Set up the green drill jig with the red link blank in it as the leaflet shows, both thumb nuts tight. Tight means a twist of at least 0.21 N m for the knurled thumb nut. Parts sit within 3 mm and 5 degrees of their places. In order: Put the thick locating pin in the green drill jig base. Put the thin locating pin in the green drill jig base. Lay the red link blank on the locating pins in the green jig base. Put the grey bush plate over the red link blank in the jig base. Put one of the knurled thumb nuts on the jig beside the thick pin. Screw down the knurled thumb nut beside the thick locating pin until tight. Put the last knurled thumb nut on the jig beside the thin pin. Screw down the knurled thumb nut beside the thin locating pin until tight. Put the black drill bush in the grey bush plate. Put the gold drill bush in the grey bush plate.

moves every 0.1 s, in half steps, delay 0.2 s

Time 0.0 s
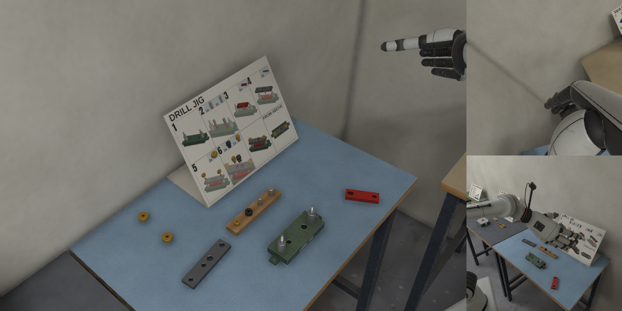C542 R595653504434540563575535556136t521485675i530648677m506649678r482650673l460647646e635642343

hold
B499503500
B498511500
B496523500
B495535500
B493544500
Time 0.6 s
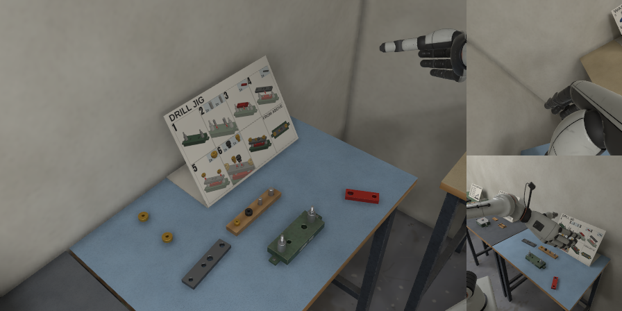C542 R593653502434540563575535556136t521485675i530648677m506649678r482650673l460647646e634642342

B492551500
B490558500
B489562500
B489564500
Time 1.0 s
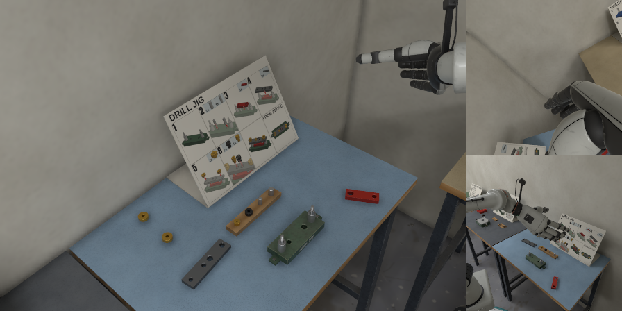C542 R577653490434540563575535556136t521485675i530648677m506649678r482650673l460647646e619642331

B490563500
B490561500
B491557500
B492551500
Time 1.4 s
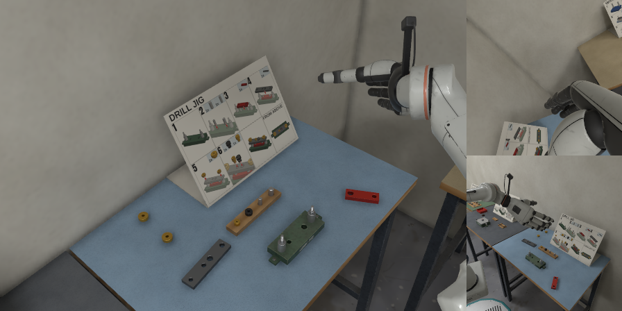C542 R554653472434540563575535556136t521484675i530648677m506649678r482650673l460647646e597642314

B493543500
B494533500
B496522500
B499510500
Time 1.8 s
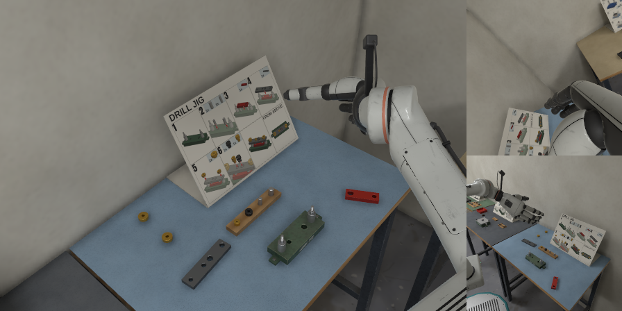C542 R537653459434540564575535556136t521484675i530648677m506649678r482650673l460647646e578642300

hold
hold
hold
hold
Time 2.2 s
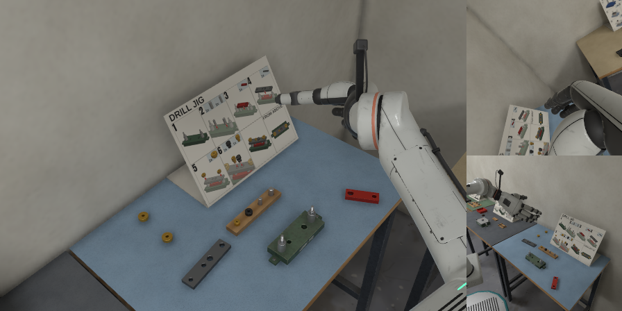C542 R534653457434540564575535556136t521484675i530648677m506649678r482650673l460647646e573642296

hold
Ri498500500m500486500r500495501
Ri495500500m500451489r500467498l502482507
Ri493500499m502422457r502419471l506440504
Ri494500499m503433436r503417436l510412472
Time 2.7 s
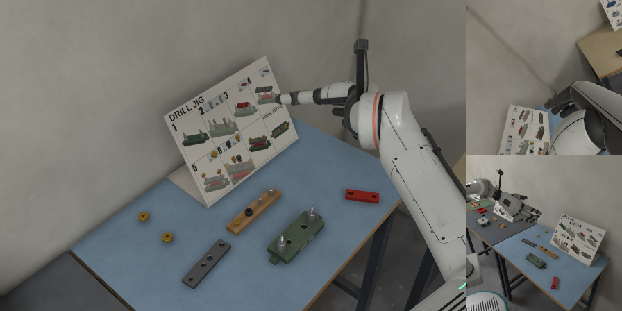C542 R534653457434540563575535556136t521484675i530649677m506646678r482649673l460647646e573642296

Rm503465447r503449428l508432436
Rr501487452l503470440
Rm500497490r501500482l501498469
Rm500500493l500502490
